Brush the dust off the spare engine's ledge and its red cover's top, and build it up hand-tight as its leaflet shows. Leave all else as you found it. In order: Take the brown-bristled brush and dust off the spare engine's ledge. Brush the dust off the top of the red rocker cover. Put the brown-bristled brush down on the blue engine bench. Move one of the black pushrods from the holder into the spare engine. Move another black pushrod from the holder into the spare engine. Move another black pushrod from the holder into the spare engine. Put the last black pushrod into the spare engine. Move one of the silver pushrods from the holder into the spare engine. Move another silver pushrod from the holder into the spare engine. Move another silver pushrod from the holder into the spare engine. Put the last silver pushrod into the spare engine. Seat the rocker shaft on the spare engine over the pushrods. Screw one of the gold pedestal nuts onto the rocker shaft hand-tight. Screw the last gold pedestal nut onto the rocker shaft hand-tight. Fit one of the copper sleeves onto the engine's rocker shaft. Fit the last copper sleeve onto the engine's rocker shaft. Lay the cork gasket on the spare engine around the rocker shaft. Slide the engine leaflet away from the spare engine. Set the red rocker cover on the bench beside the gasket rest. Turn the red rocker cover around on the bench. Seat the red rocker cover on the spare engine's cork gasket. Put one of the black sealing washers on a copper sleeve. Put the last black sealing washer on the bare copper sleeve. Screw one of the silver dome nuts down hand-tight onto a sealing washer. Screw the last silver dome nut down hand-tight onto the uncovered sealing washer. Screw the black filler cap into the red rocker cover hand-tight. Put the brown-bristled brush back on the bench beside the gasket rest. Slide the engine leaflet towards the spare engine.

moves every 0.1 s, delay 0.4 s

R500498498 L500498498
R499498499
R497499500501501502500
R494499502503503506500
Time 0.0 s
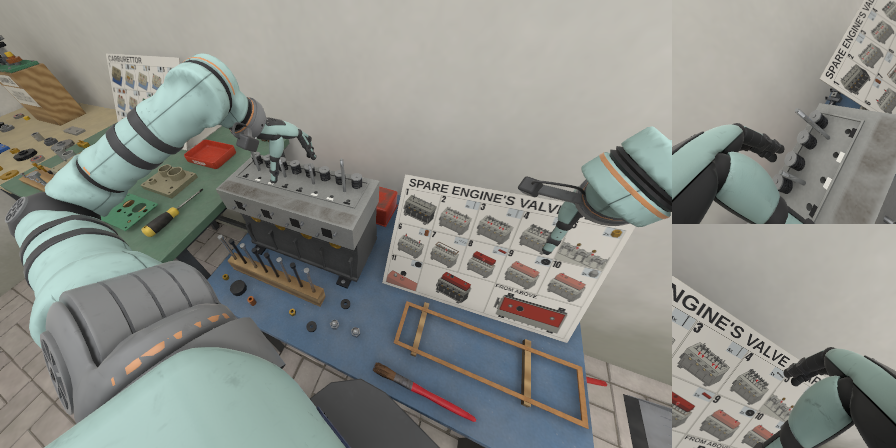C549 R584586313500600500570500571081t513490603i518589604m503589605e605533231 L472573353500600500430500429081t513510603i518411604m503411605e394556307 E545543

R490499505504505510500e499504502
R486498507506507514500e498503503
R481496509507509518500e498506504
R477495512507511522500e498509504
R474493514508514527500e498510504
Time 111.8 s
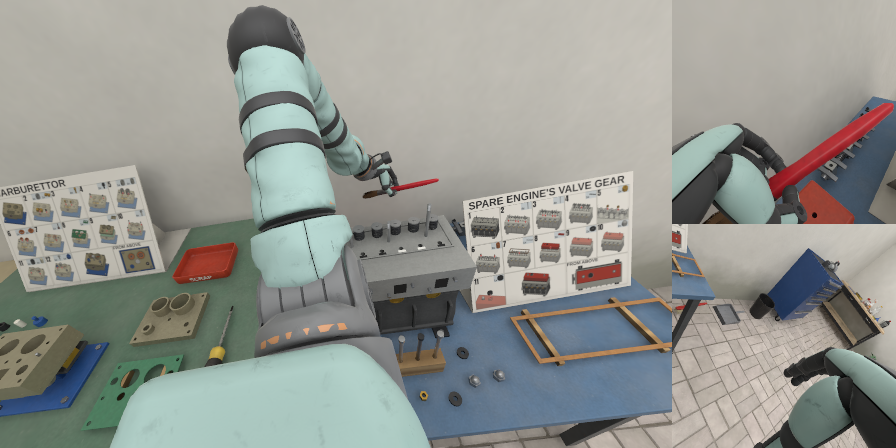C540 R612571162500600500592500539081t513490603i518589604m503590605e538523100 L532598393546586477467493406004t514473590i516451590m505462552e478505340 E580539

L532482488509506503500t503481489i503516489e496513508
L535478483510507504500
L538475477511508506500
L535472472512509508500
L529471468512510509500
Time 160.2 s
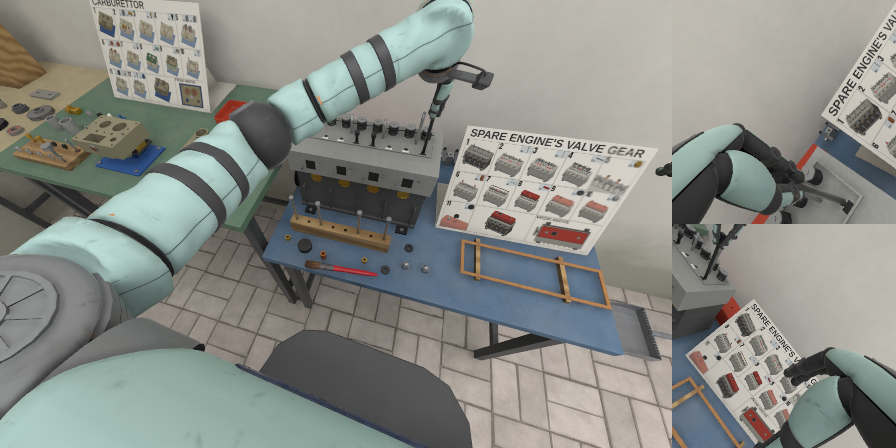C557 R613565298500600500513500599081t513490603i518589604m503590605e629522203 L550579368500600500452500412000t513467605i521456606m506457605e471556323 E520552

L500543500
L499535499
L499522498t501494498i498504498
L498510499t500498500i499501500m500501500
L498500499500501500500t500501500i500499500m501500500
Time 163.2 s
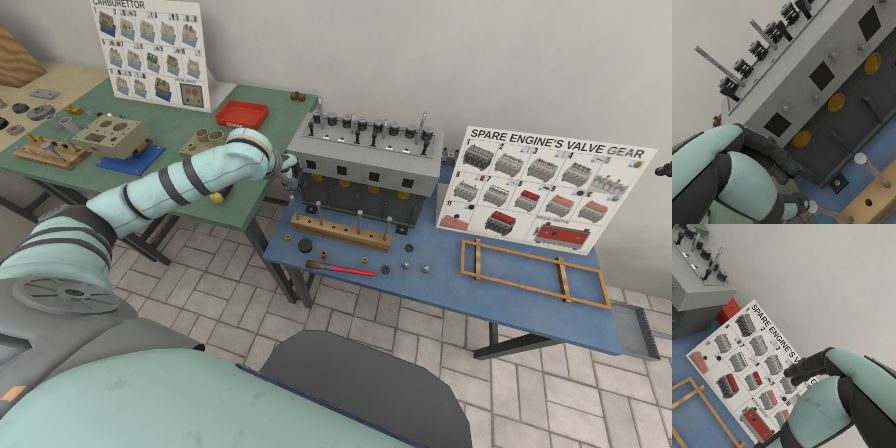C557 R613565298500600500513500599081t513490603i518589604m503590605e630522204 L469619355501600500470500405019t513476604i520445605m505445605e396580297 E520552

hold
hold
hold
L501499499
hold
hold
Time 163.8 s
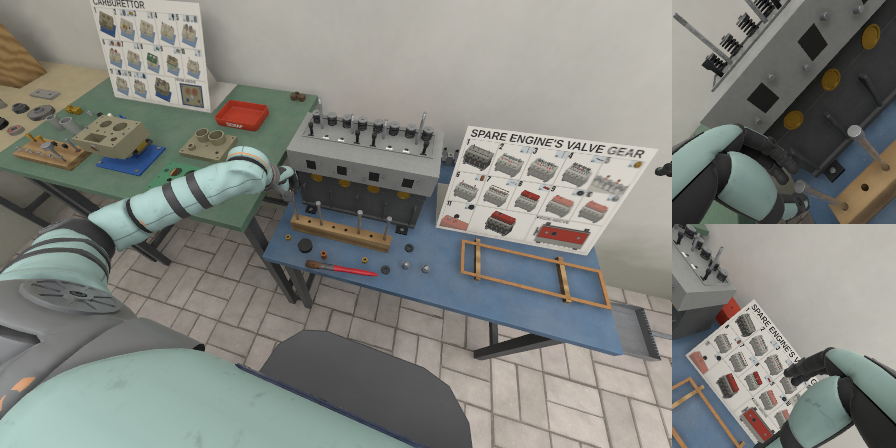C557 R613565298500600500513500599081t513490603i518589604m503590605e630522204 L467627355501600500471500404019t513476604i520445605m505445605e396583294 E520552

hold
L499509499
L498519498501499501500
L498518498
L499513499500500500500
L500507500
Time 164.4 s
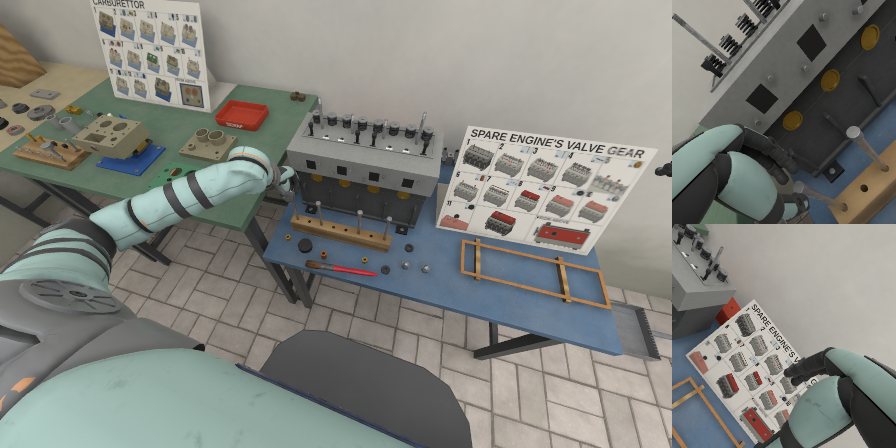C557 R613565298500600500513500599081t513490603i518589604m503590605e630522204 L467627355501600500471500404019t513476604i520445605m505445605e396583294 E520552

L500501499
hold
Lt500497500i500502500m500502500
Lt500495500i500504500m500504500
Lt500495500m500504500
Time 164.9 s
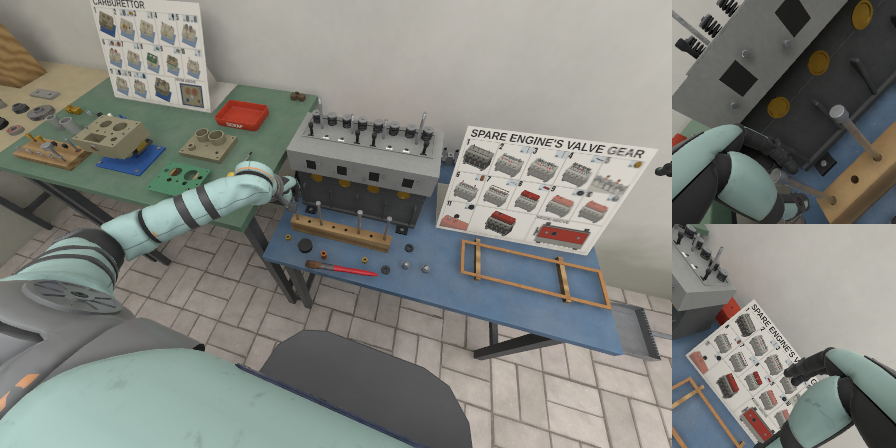C557 R613565298500600500513500599081t513490603i518589604m503590605e630522204 L467635355500600500471500404019t513476604i520445605m505445605e397587292 E520552

Lt500495500i500504500m500504500
Lt500496500i500504500m500504500
Lt500496500i500504500m500504500
Lt500495500i499505500m500504500
Lt500495500i499505500m500504500
Lt500498500i500505500m500505500
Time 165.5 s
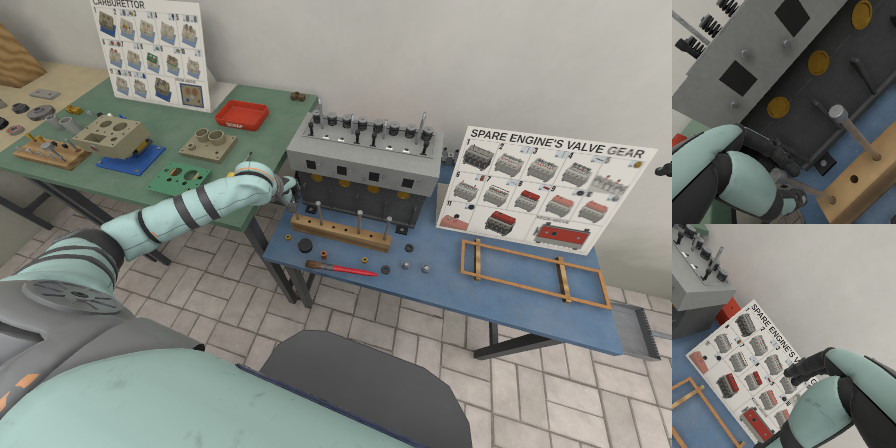C557 R613565298500600500513500599081t513490603i518589604m503590605e630522204 L467635355500600500471500404010t513471605i520449605m505449605e397587292 E520552

Lt500497498i500501499m500501499
Lt501493497i499502498m500502498
hold
L499496499t500492498i499503499m500503499
L499484499
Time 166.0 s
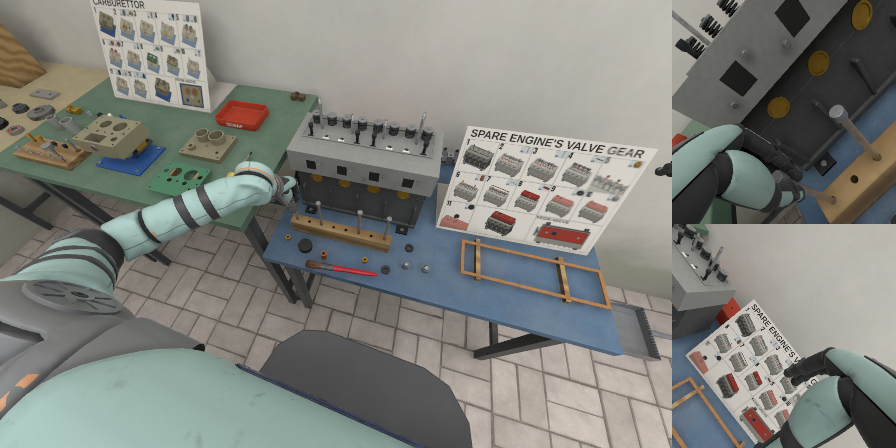C557 R613565298500600500513500599081t513490603i518589604m503590605e630522204 L467635355500600500471500404001t513468605i520454606m505454606e397587292 E520552

L500471500
L501461500
L502454500500501500500
L504450501500503500500
L507447503500504500500
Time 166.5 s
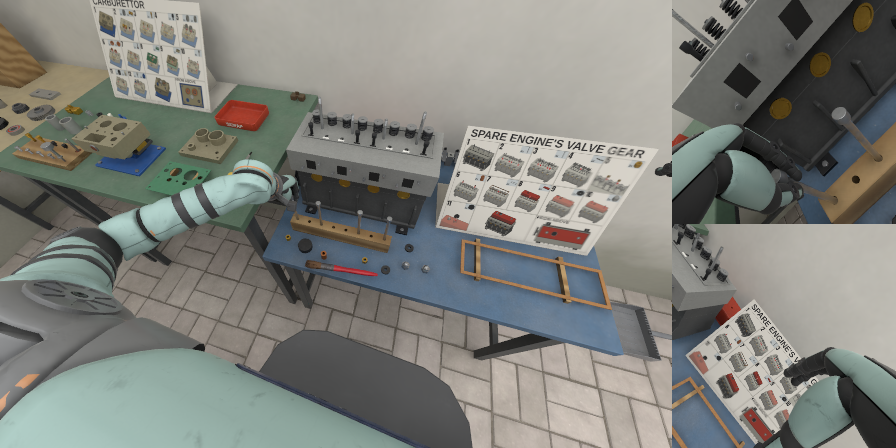C557 R613565298500600500513500599081t513490603i518589604m503590605e630522203 L467633355500600500472500404000t513466604i520454605m505454605e397586292 E520552

L510446505500504500500
L513446506499504500500
L515447507499504500500
L518449508500504500500
L522451509500505500500
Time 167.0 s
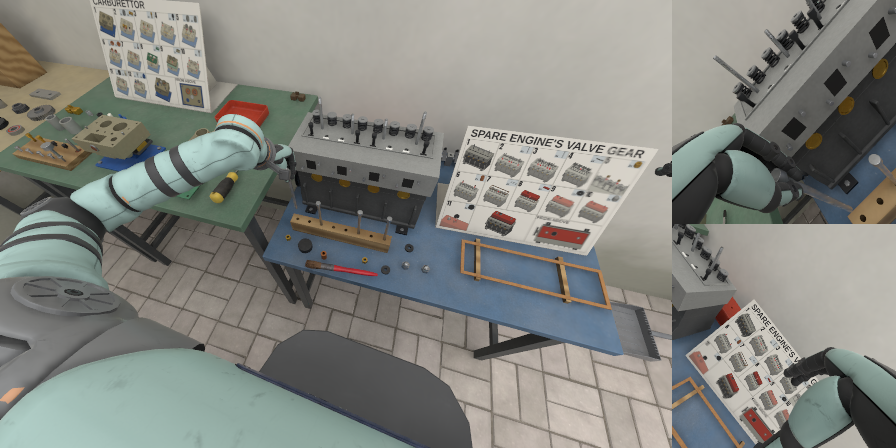C557 R613565298500600500513500599081t513490603i518589604m503590605e630522204 L469608356500600501468501405000t513466604i520454605m505454605e395574300 E520552

L526455511500505500500
L531465519500504499500
L532476529501504499500e542497523
L522488539501504499500e539504517
L510498545501504500500
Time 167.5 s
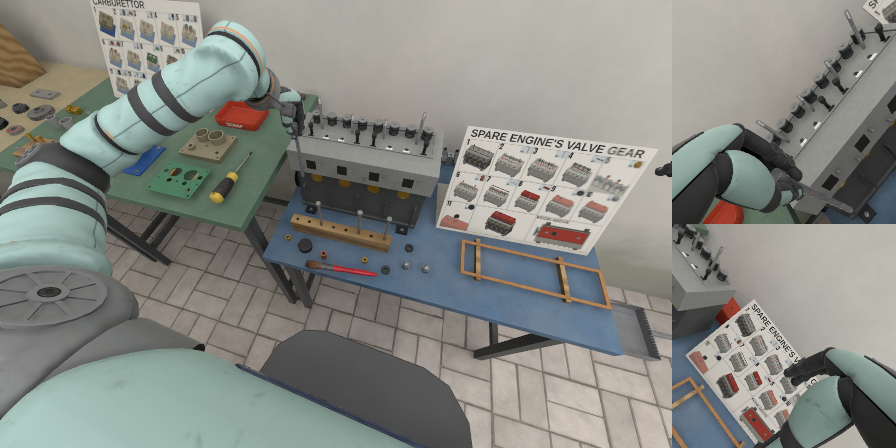C557 R613565298500600500513500599081t513490603i518589604m503590605e630522203 L478580360499600500460500408000t513466604i520454605m505454605e404560312 E520552

L501503539
L497505527
L497503513
L497501503501500499500
hold
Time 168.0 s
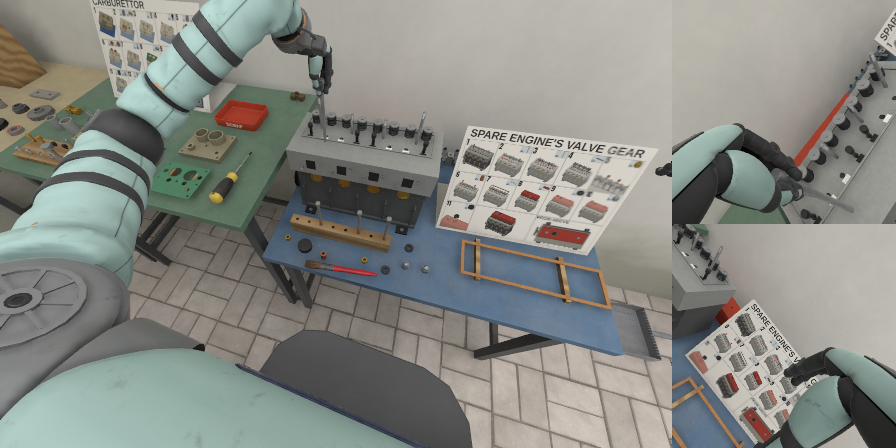C557 R613565298500600500513500599081t513490603i518589604m503590605e630522203 L492569379499600499453499412000t513466604i520454605m505454605e423556323 E520552

L499500500501500500500
hold
L499499499
L499499499
L499502502
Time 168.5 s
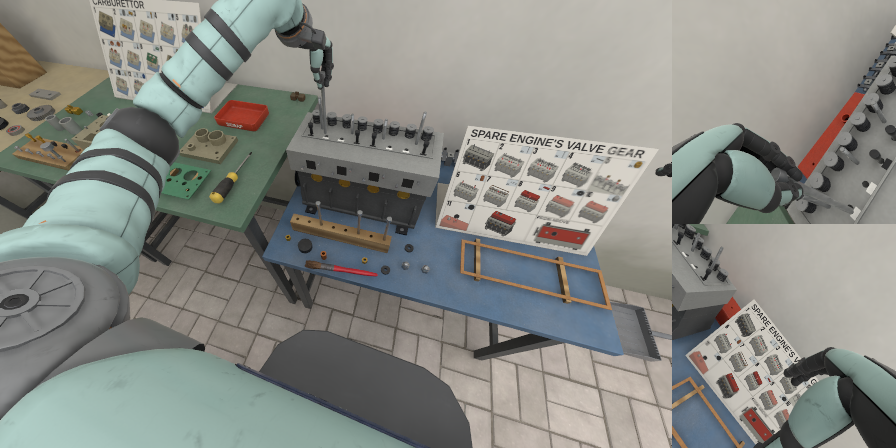C557 R613565298500600500513500599081t513490603i518589604m503590605e630522203 L491571386500600500452500412000t513466604i520454605m505454605e427557324 E520552

L498506505
L498508504
L499510501
L499511498
L499510497
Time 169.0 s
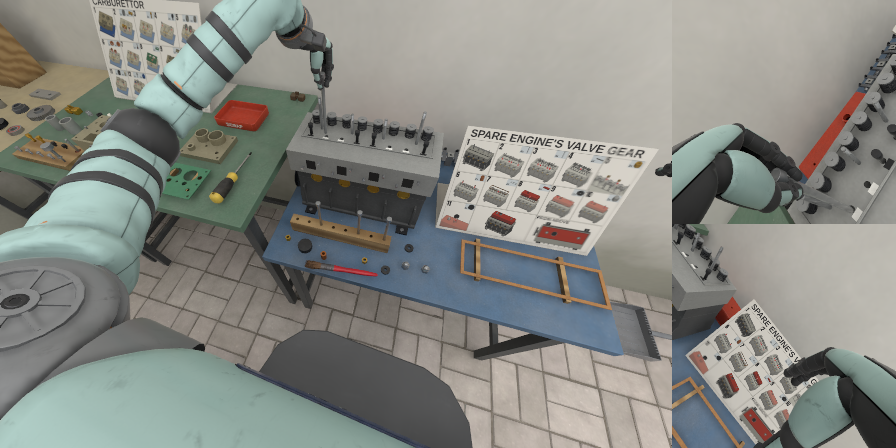C557 R613565298500600500513500599081t513490603i518589604m503590605e630522203 L491572387500600500452500412000t513466604i520454605m505454605e427558324 E520552

L499505498
L499501498
hold
hold
L499513498
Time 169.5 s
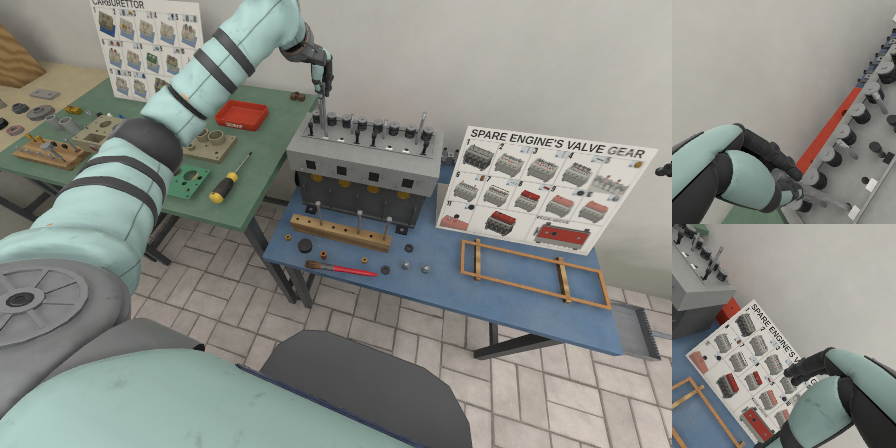C557 R613565298500600500513500599081t513490603i518589604m503590605e630522203 L491578388500600500452500412000t513466604i520454605m505454605e427561323 E520552

L500528496
L500539496
L499543498
L499535499
L499523499
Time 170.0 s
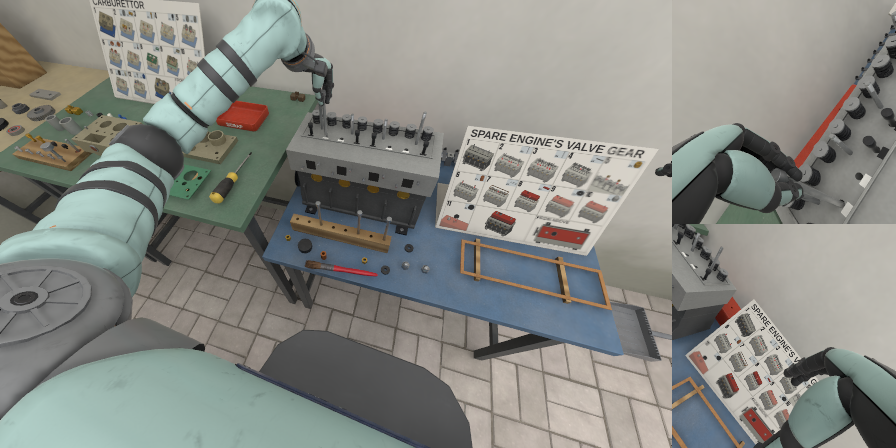C557 R613565298500600500513500599081t513490603i518589604m503590605e630522203 L491583387500600500452500412000t513466604i520454605m505454605e426563323 E520552

L500510498t500498499i499501499m500500499
L499500498t500505500i500496500m500496500
L499486498t500509500i500493500m500493500
L498475494t500504500i500498500m500498500
L496475481499499500500t500507500i500495500m500495500
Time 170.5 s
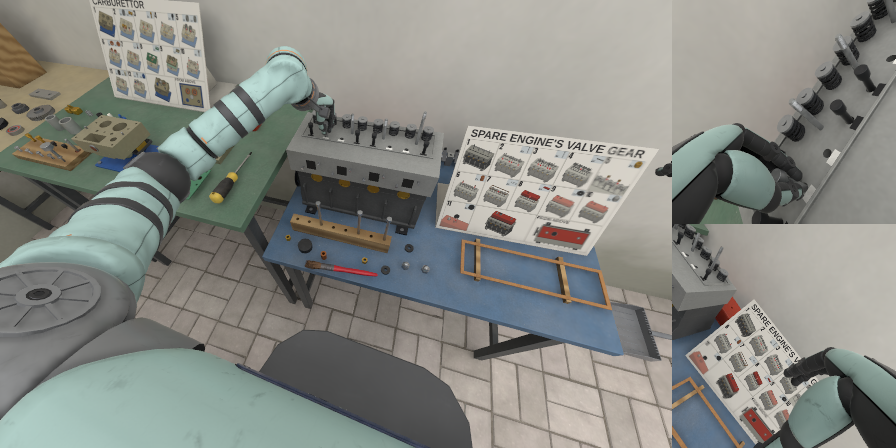C557 R613565298500600500513500599081t513490603i518589604m503590605e630522203 L491602387500600500452500412000t513466604i520454605m505454605e425573319 E520552

L494480467499497500500i499496500m500496500
L492489455500496500500t500504500m500504497
L492498446500495499500i499500499m501517494
L492512447500495500500i500501500m502512496
L493526457499495500500m500503499e484518483
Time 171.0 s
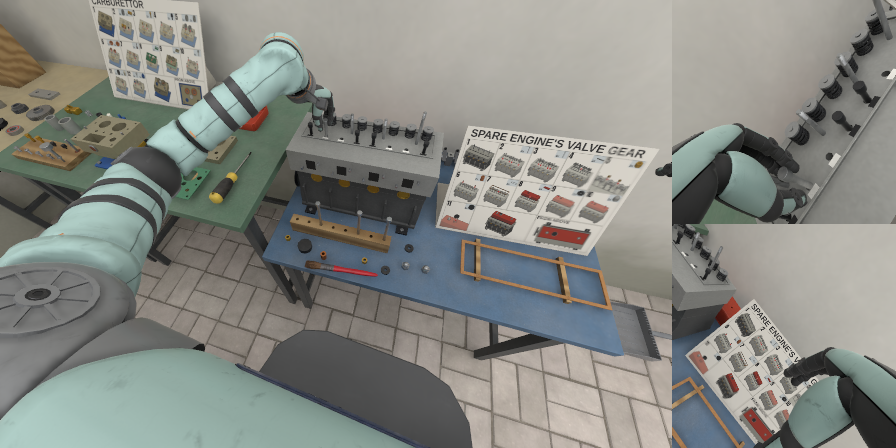C557 R613565298500600500513500599081t513490603i518589604m503590605e630522202 L490594381500600500454500411022t513473604i521444606m505435609e422570318 E520552

L495538470498495500500m500500501
L496544478499494500500
L497545482499494500500
L498544484499496500500
L499534488500497500500
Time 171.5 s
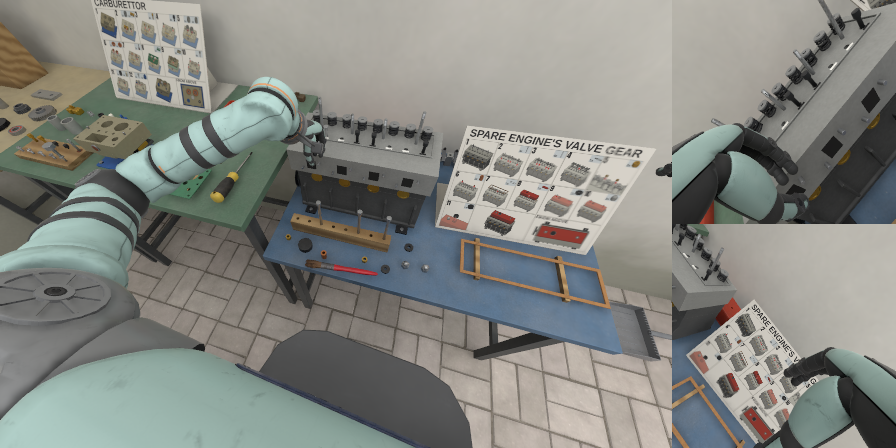C557 R613564298500600500513500599081t513490603i518589604m503590605e630522204 L486601358500600501463501407018t513476604i520445605m505446604e409574312 E520552

L499523493
L499512497500499500500
hold
hold
hold
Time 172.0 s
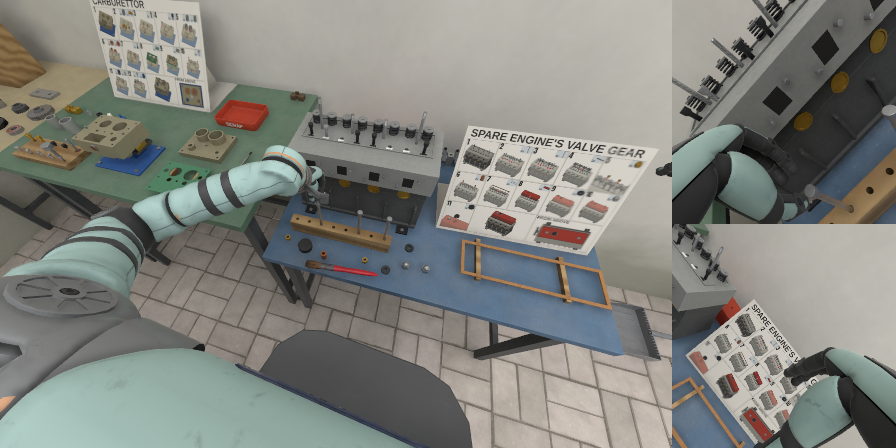C557 R613564298500600500513500599081t513490603i518589604m503590605e630522203 L485624350500600500471500404018t513476604i520445605m505445605e408587302 E520552

hold
hold
L500511499501500501500
L500522499
L500520499
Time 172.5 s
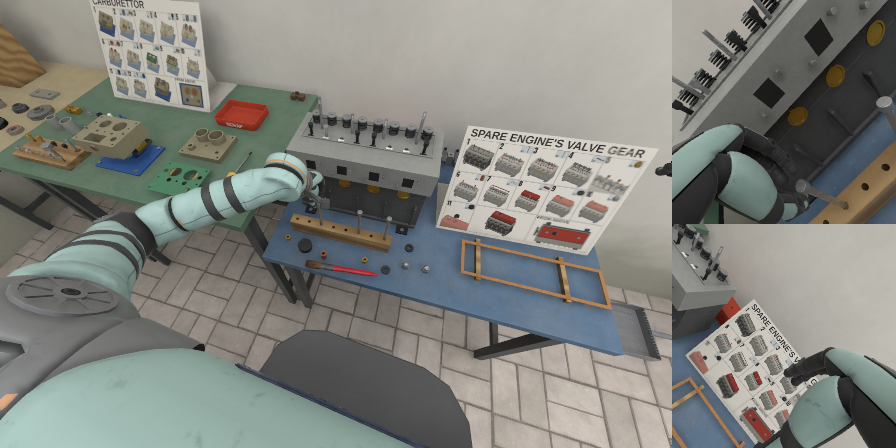C557 R613565298500600500513500599081t513490603i518589604m503590605e630522203 L485626349500600500471500404018t513476604i520445605m505445605e408588301 E520552

L500514500
L499507499
L499501499
hold
Lt500497500i500503500m500502500
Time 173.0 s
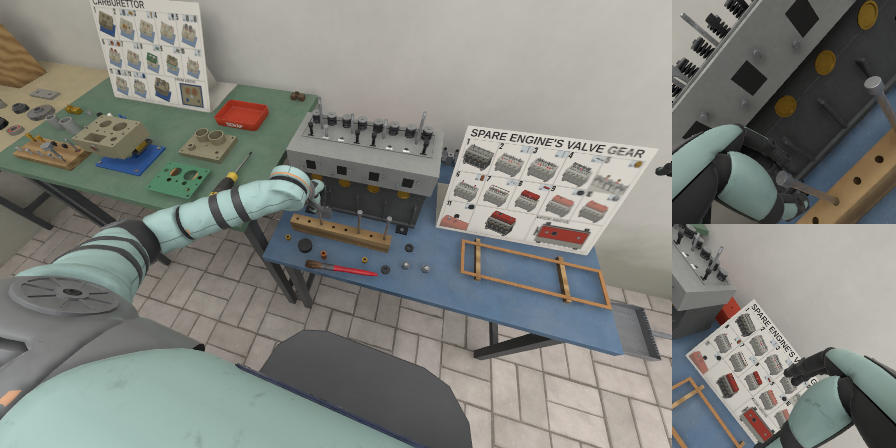C557 R613565298500600500513500599081t513490603i518589604m503590605e630522203 L485634349499600500471500404018t513476604i520445605m505445605e409591299 E520552

Lt500495500i500506500m500504500
Lm500505500
Lt500495500i500506500m500505500
Lt500496500i500506500m500505500
Lt500496500i500506500m500505500
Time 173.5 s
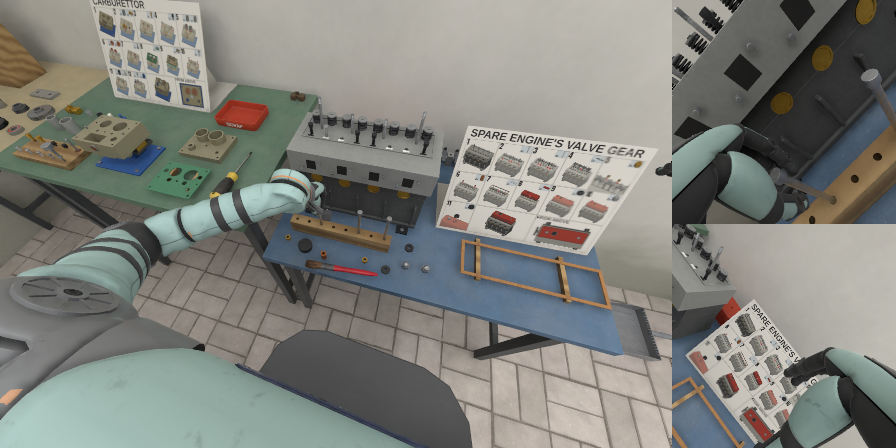C557 R613565298500600500513500599081t513490603i518589604m503590605e630522204 L485635349499600500471500404016t513475604i520447606m505446605e409592298 E520552

Lt500495500i500506499m500505500
Lt500495500m500505500
Lt500497499m500501499
Lt501493497i499503499m500502498
L500497499
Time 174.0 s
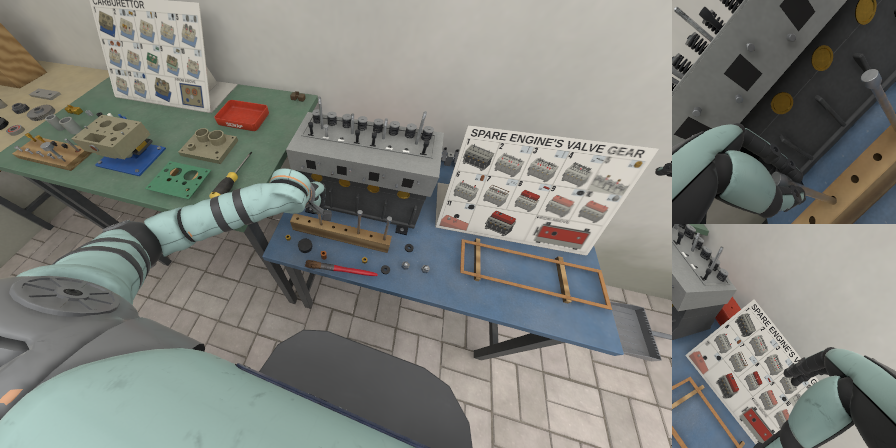C557 R613565298500600500513500599081t513490603i518589604m503590605e630522204 L485635349499600500471500404002t513469605i520455606m505453605e409592298 E520552

L500485499t501492497i499504499m500505498
L500471499t500493498
L500461500
L500455500500499500500
L502450502500498500500
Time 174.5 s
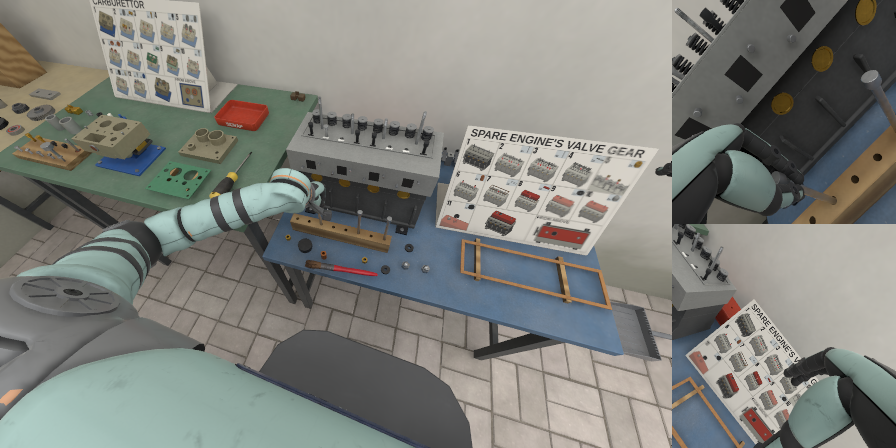C557 R613565298500600500513500599081t513490603i518589604m503590605e630522203 L485634349499600500471500404000t513467604i520458605m505453605e409592298 E520552

L505447504500497500500
L507446506500496500500
L507445508500496500500
L508446509499495500500
L510447511499495500500
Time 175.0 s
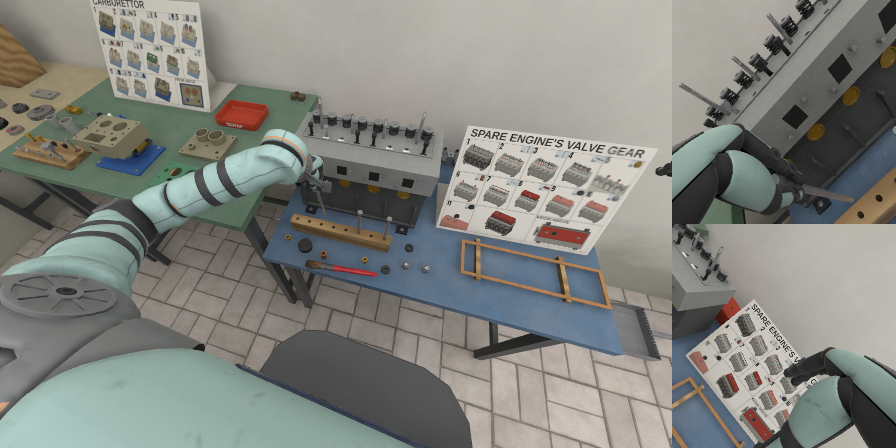C557 R613565298500600500513500599081t513490603i518589604m503590605e630522204 L486611350500600501473501404000t513467604i520459605m506454606e409585305 E520552

L512449514500496500500
L514453519501496500500i499501499m499505497
L517461528500495500500
L517471537500495500500
L515483544501496500500
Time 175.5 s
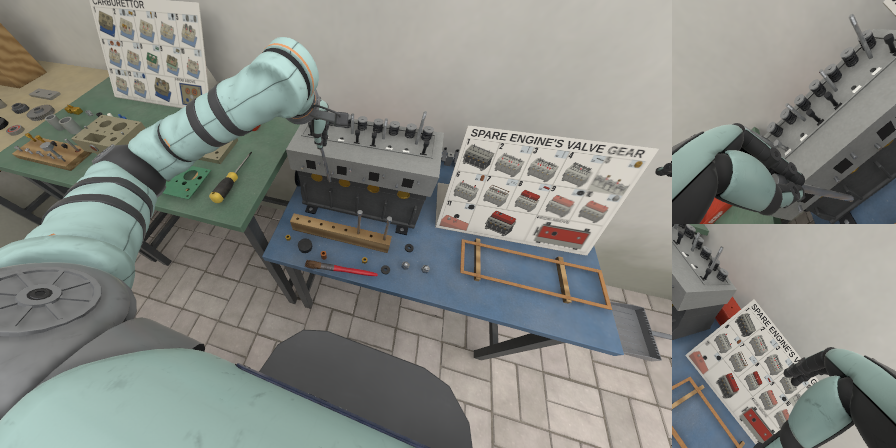C557 R613565298500600500513500599081t513490603i518589604m503590605e630522203 L491582356500600500482500402000t513467604i520459605m506454606e418568318 E520552

L511494545501497499500
L506507533502498499500
L502515518502499500500
L500511507
hold
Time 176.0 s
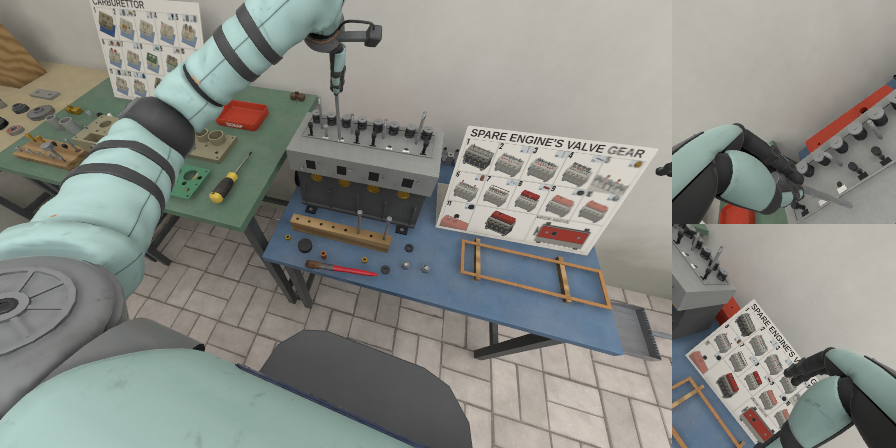C557 R613565298500600500513500599081t513490603i518589604m503590605e630522203 L500566376499600499490499400000t513467604i520458605m505454605e434555326 E520552

hold
hold
hold
hold
hold
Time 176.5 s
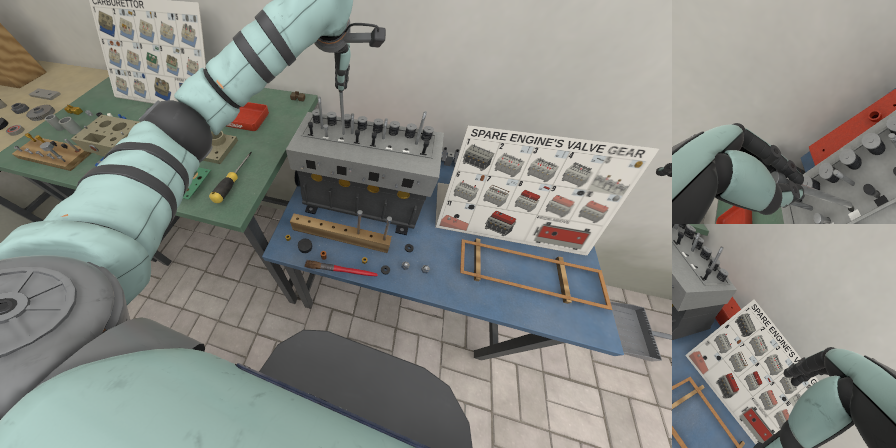C557 R613564298500600500513500599081t513490603i518589604m503590605e630522203 L502571383499600500492500400000t513467604i520458605m505454605e440556326 E520552

L498498499
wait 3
L496503500
L494507501
L495509500
L498510499t499493498i500502500m500505498
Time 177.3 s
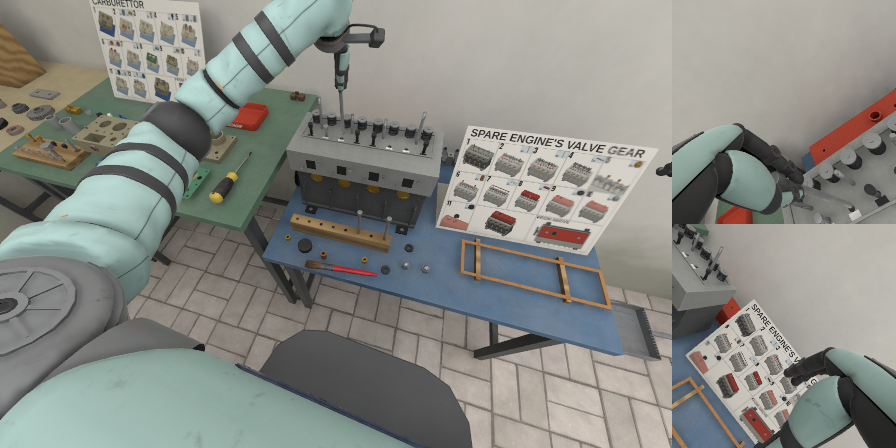C557 R613565298500600500513500599081t513490603i518589604m503590605e630522203 L502571383499600500492500400000t513467604i520458605m505454605e439557326 E520552

L500510499
L501510499
L500506498
hold
L499498499
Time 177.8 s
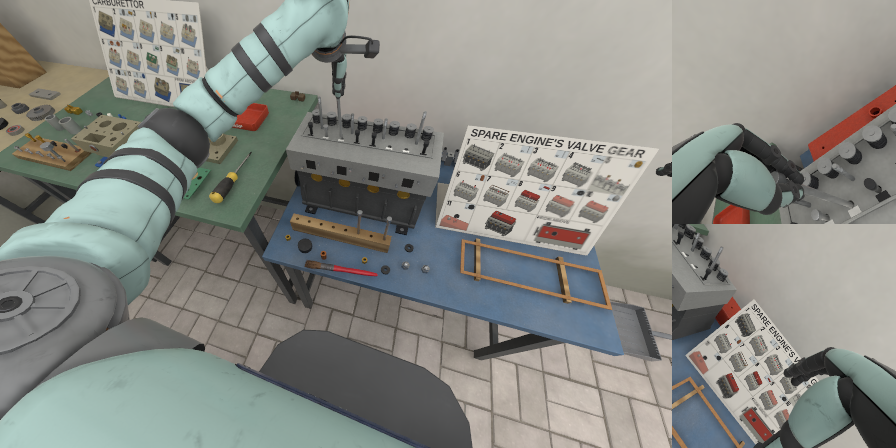C557 R613565298500600500513500599081t513490603i518589604m503590605e630522203 L500575384499600500492500400000t513467604i520458605m505454605e438559326 E520552

hold
L499500499
L500513499
L501527499
L501539499
L500544499
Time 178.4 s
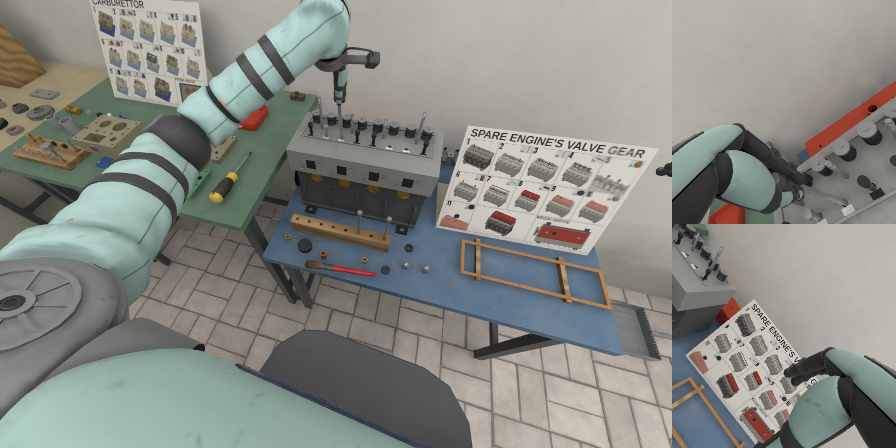C557 R613565298500600500513500599081t513490603i518589604m503590605e630522203 L501579384499600500492500400000t513467605i521458606m505454605e438561325 E520552

L499535499
L499522499t499494498m500504498
L499510498500499499500t500498500i500501500m500501500
L499500498t500501500i500499500m500499500
L499486497t500502500i500499500m500499500
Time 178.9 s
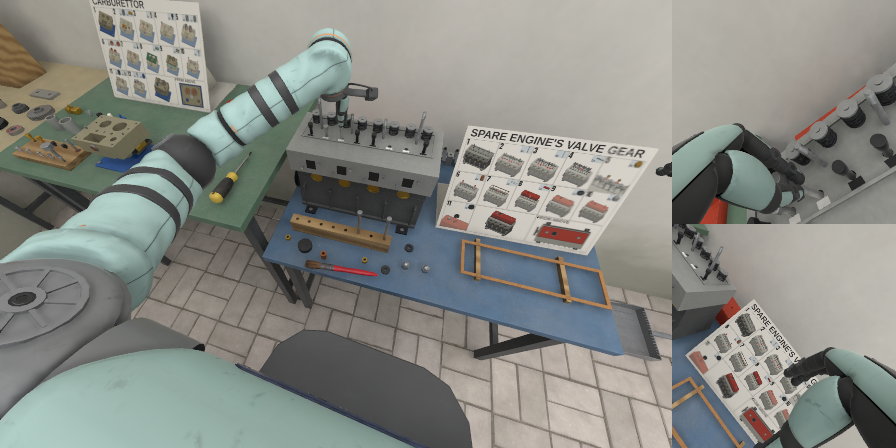C557 R613565298500600500513500599081t513490603i518589604m503590605e630522203 L501595384499600500492500400000t513467605i521458606m505454605e437569323 E520552

L498474493t500500499i500501500m500501500
L501472478500502499500t500501500i499500500m500501499
L504478461500504500500t500504500i500496500m500500498
L508489450500504500500t500509500i498487498m500498496
L515499444500506499500i500487500m502501495
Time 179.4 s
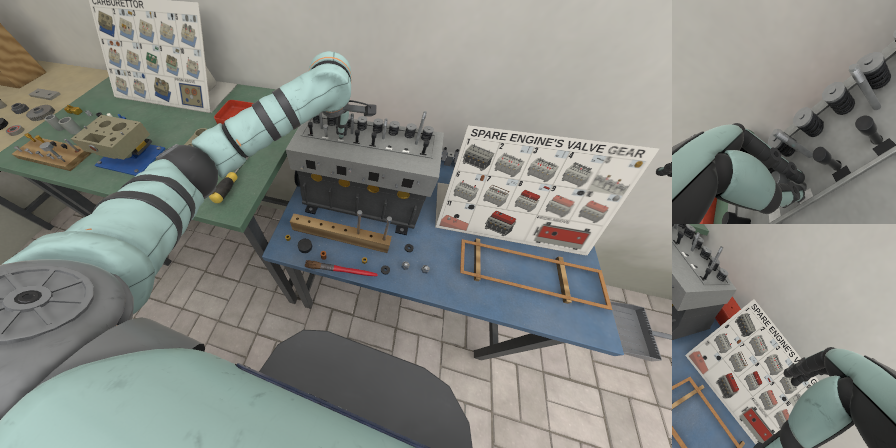C557 R613565298500600500513500599081t513490603i518589604m503590605e630522203 L501600383500600500492500400001t513468605i521457606m505452606e436572322 E520552

L514514450500506500500t500505500i500491500m501497499
L513527457499506501500m501500501
L511536465499506501500
L509541470499505500500i500501500
L507544475499505499500
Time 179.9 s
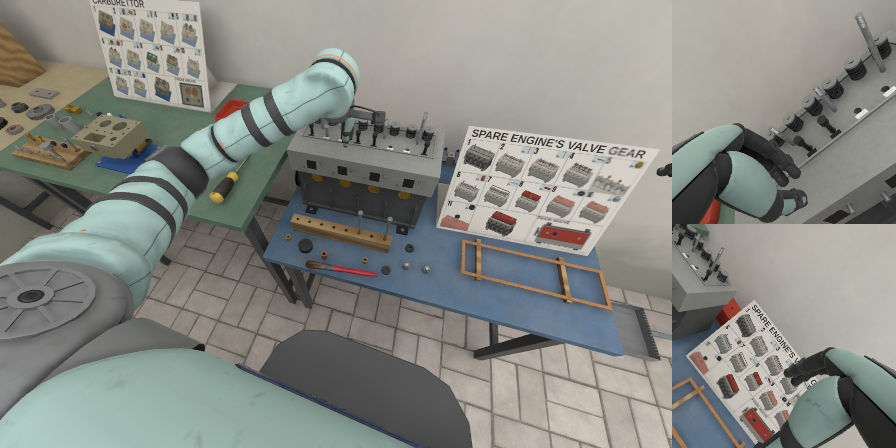C557 R613564298500600500513500599081t513490603i518589604m503590605e630522203 L505593363501600501486501401015t513474604i520448605m504446604e433573321 E520552

L505545481499505499500
L503537488500504500500
L502526493
L500514497500501500500
hold
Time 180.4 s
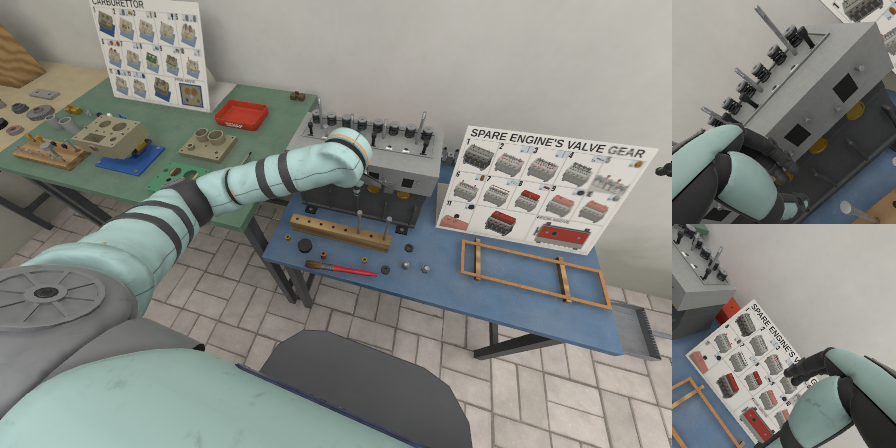C557 R613565298500600500513500599081t513490603i518589604m503590605e630522203 L511613344500600500476501403018t513476605i520445606m505446605e432585314 E520552

hold
hold
L499509499
L498520498
L498519499
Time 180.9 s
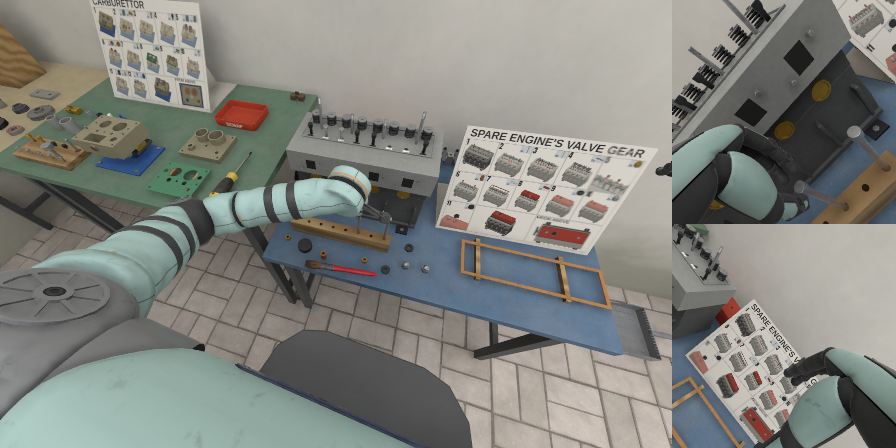C557 R613565298500600500513500599081t513490603i518589604m503590605e630522203 L512626341500600500472500404018t513476605i520446606m505446605e431591310 E520552

L499513499
L499506499
L499501499
hold
Lt500497500i500504500m500503500
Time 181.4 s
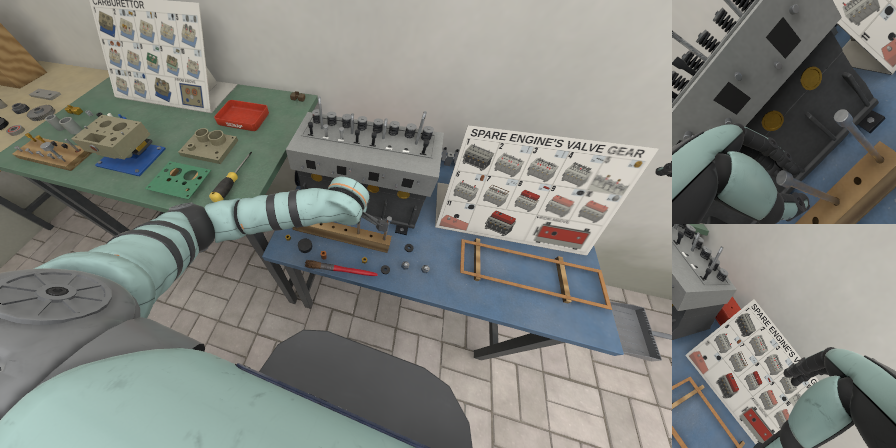C557 R613565298500600500513500599081t513490603i518589604m503590605e630522203 L512634341500600500472500404018t513476605i520446606m505446605e431593308 E520552

Lt500495500i500506500m500505500
Lt500495500i500506500m500505500
Lt500495500i500506500m500506500
Lt500495500i500506500m500506500
Lt500495500i500507500m500506500
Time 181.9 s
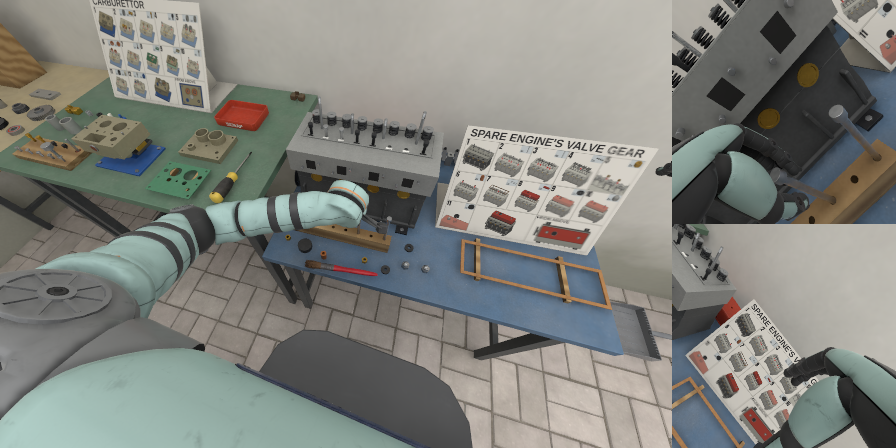C557 R613565298500600500513500599081t513490603i518589604m503590605e630522203 L512635341500600500472500404015t513475605i520447606m505447606e431594307 E520552

Lt500495500m500505500
Lt500497499i499503499m500502499
Lt501493497i498504498m500503498
L499499499t501494498i499502499m500501498
L499496499t501494498i499501499
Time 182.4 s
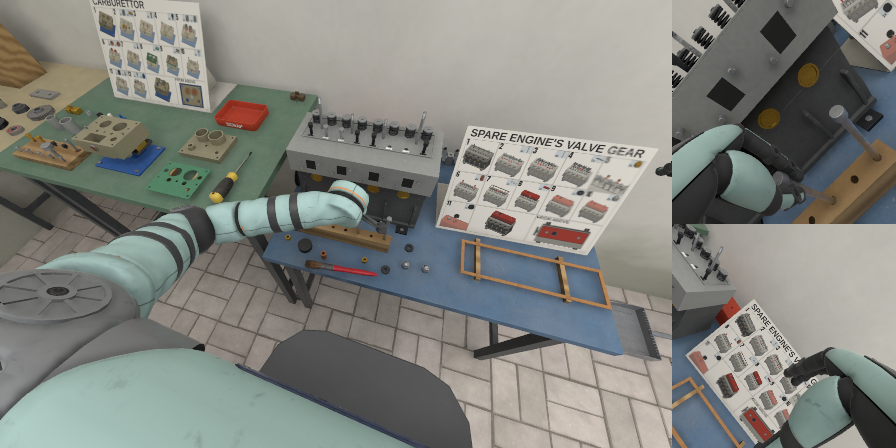C557 R613565298500600500513500599081t513490603i518589604m503590605e630522203 L512635341500600500472500404001t513469605i521455606m506455606e431594307 E520552

L499484499t501493498i499501499
L499471499500500499500t501494498
L500461499t501493498e502487511
L501455500500501500500t501492497m499502499e504483515
L503450502500503500500
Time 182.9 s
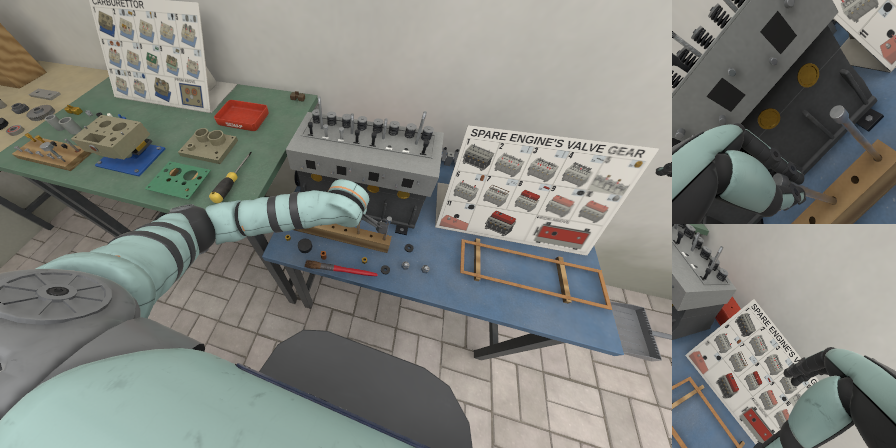C557 R613565298500600500513500599081t513490603i518589604m503590605e630522203 L512634341500600500472500404001t513469605i520457606m506455605e431594307 E520552

L506447503500504500500
L508445504500504500500i500500499m500503499
L509445504500504500500i500500499
L509446505499504501500
L510447507499504500500
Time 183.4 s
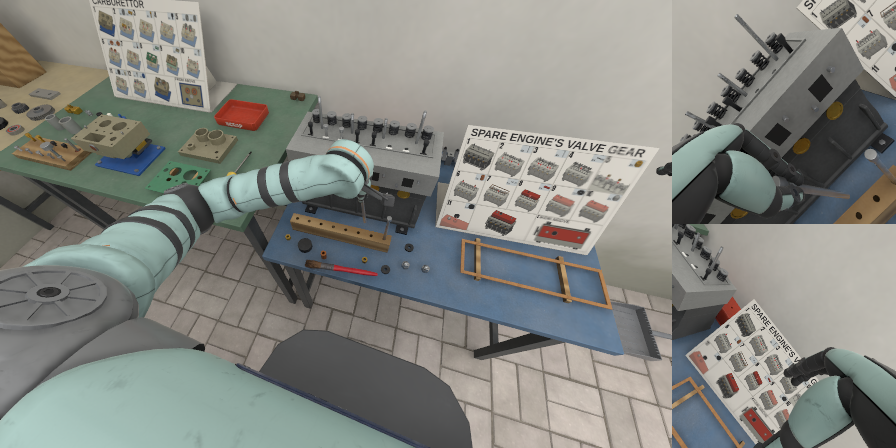C557 R613564298500600500513500599081t513490603i518589604m503590605e630522203 L513611342501600500469500405000t512469604i519458605m505455605e432586313 E520552

L511448510500504500500
L512451516500505500500
L514463528500505500500
L515477540501504499500
L514490547501504499500
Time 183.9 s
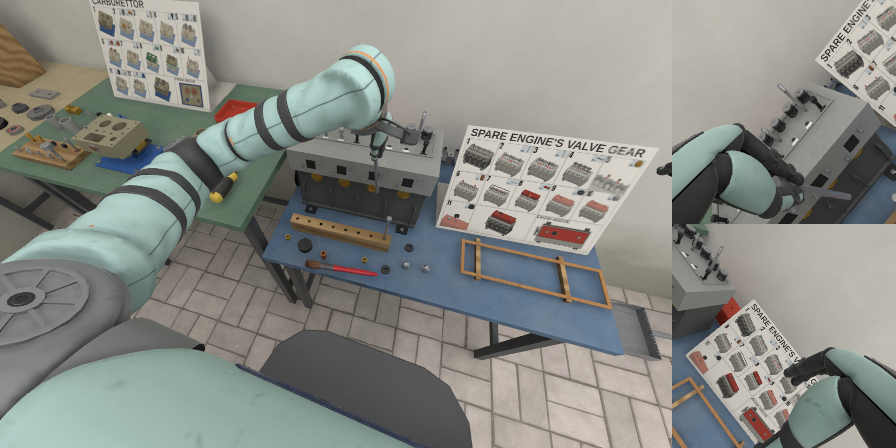C557 R613564298500600500513500599081t513490603i518589604m503590605e630522203 L519581345500600499462500408000t512469604i519458605m505455605e440570323 E520552

L513499547501504499500
L510505537
L507508524502501500500
L502506511
hold
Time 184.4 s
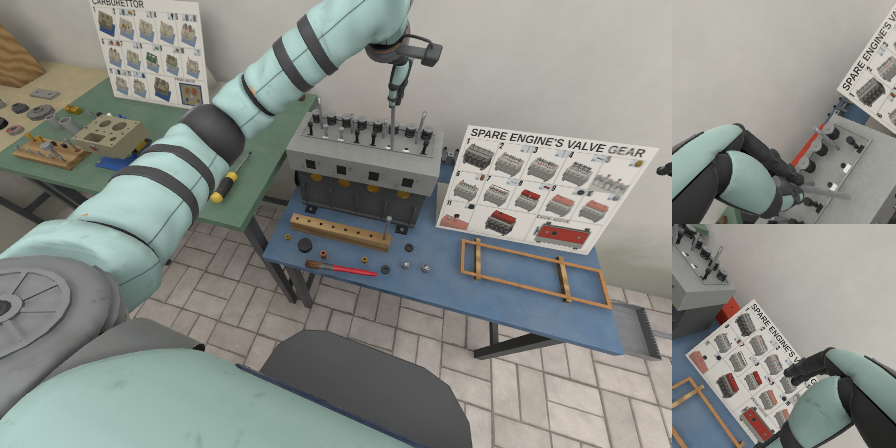C557 R613564298500600500513500599081t513490603i518589604m503590605e630522203 L528568365500600498454498411000t512469604i519458605m505455605e452558326 E520552

hold
hold
L494502497
L490506495
L491509496
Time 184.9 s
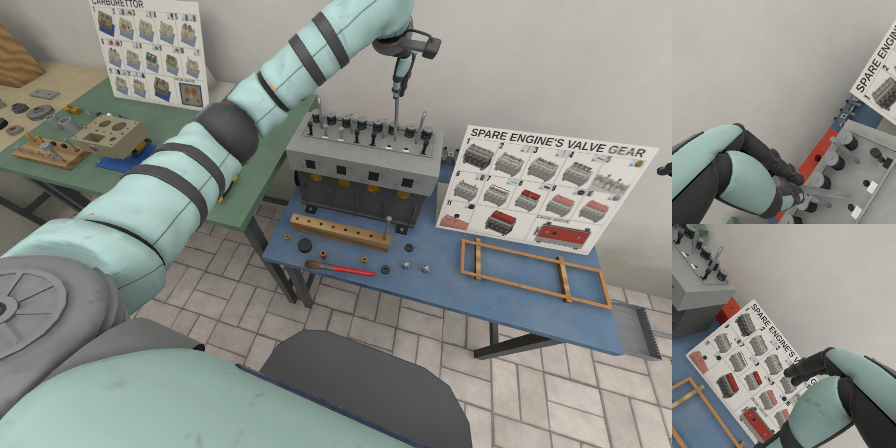C557 R613564298500600500513500599081t513490603i518589604m503590605e630522203 L531570374500600499452499412000t512469604i519458605m505455605e458557326 E520552

L494511498
L499512500
L503512501
L503510501
Lt502493498i501497500
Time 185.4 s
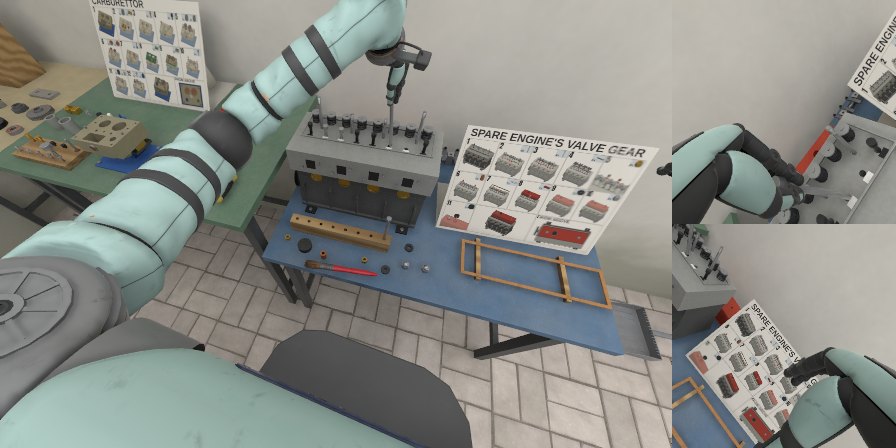C557 R613564298500600500513500599081t513490603i518589604m503590605e630522203 L528574373500600500452500412000t512469604i519458605m505455605e455560326 E520552

hold
hold
L500497500t500494498i500500499
L501491499
L503489500
